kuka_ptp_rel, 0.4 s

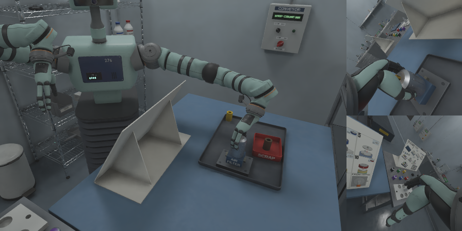R joints 111 66 -71 119 -133 104 -134, 474 -119 1133, 0 0 -100, 100 0 0, 81, tips 13 -10 103, 18 89 104, 3 89 105. L joints 54 71 -28 51 136 -97 -37, 558 499 957, 0 -1 -100, -62 79 -1, 44, tips 13 -11 105, 20 -68 106, 5 -67 106. Torso joints 231. Base. Camera 1164 127 1454, -85 17 -50, 19 98 2

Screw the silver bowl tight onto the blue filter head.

R: PTP_REL {A1 -0.03, A2 -0.02, A3 -0.02, A4 -0.06, A5 0.00, A6 -0.04, A7 -0.03}
L: PTP_REL {A1 3.04, A2 -2.12, A3 -0.31, A4 -5.15, A5 1.57, A6 -6.00, A7 -4.05}
L: GRIP(49.5)
L: SET_thumb({thumb_x 0.5, thumb_y 8.7, thumb_z 0.1})
L: SET_index({index_x 0.2, index_y -6.8, index_z 0.1})
L: SET_middle({middle_x -0.2, middle_y -7.0, middle_z 0.3})
